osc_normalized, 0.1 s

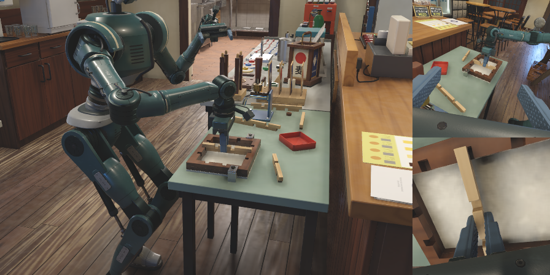R 490 -206 36, 0 14 -99, 0 -99 -14, 11. L 334 275 309, 39 -90 -21, -92 -38 -8, 110. Base. Camera 765 -1381 552, -26 89 -37, 96 28 0

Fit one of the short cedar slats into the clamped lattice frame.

[0.000, -0.014, -0.005, 0.001, 0.002, -0.021, 0.99, 0.000, 0.000, 0.000, 0.000, 0.000, 0.000, -1.00, 0.000, 0.000, 0.000]
